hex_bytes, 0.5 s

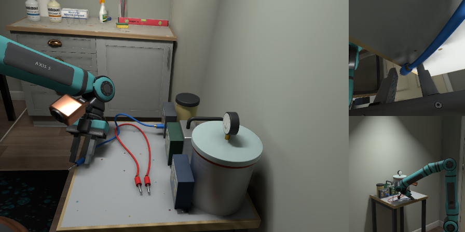R -230 501 582, -8 68 -73, 99 0 -10, 34. Camera 517, 5 49 87, 100 -9 0

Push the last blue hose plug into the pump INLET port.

7F37F47F87ED8037EAFEE
